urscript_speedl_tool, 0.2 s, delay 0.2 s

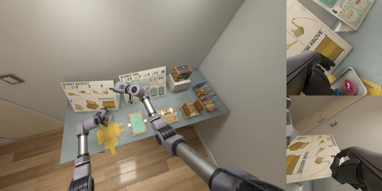R -201 649 416, -33 83 45, -90 -42 12, 0, tips 32 78 94, 26 110 121, 5 40 64, -11 37 59, -27 36 54. L -337 822 248, -16 99 0, -10 -2 -99, 96, tips 15 12 123, 26 -106 124, 5 -106 125, -16 -106 122, -40 -102 103. Base. Camera 879, 0 87 49, 100 0 0

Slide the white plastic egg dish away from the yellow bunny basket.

speedl(in_tool([0.000, 0.000, 0.000, 0.00, 0.00, 0.00]), a=5) # right
rq_move(255) # right
set_thumb([0.000, 0.000, 0.000]) # right
set_index([0.000, 0.000, 0.000]) # right
set_middle([0.000, 0.000, 0.000]) # right
set_ring([0.000, 0.000, 0.000]) # right
set_little([0.000, 0.000, 0.000]) # right
speedl(in_tool([0.013, -0.002, 0.073, 0.00, 0.00, 0.00]), a=5) # left
rq_move(0) # left
set_thumb([0.000, 0.000, 0.000]) # left
set_index([0.000, 0.000, 0.000]) # left
set_middle([0.000, 0.000, 0.000]) # left
set_ring([0.000, 0.000, 0.000]) # left
set_little([0.000, 0.000, 0.000]) # left
set_base([0.000, 0.000, 0.00])
